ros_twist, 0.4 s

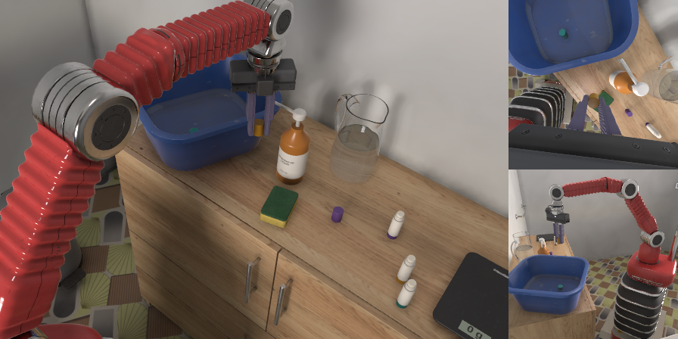R 473 -463 203, 0 -1 -100, 0 -100 1, 24. Camera -373 -304 931, 70 -13 -71, -12 -99 6

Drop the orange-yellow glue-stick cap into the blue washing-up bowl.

twist: {linear: {x: 0.177, y: 0.158, z: 0.014}, angular: {x: 0.02, y: 0.01, z: 0.00}}
gripper: {position: 0.000}
